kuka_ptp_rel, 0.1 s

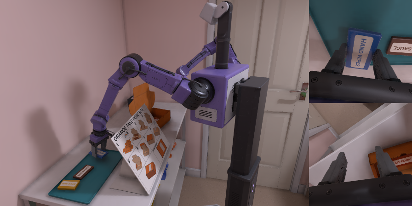R joints 146 42 24 125 -48 -63 68, 413 -228 180, 0 0 -100, 0 100 0, 60. L joints 126 24 -12 91 6 -22 -13, 529 450 59, 21 4 -98, -15 99 1, 55. Torso joints 839. Base. Camera -318 972 671, 60 -72 -34, -78 -63 -4

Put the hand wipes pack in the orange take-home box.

R: PTP_REL {A1 -0.09, A2 -0.07, A3 0.07, A4 -0.10, A5 0.07, A6 -0.02, A7 -0.02}
L: PTP_REL {A1 0.16, A2 -0.02, A3 -0.06, A4 -0.13, A5 0.05, A6 -0.36, A7 0.12}
L: GRIP(44.7)
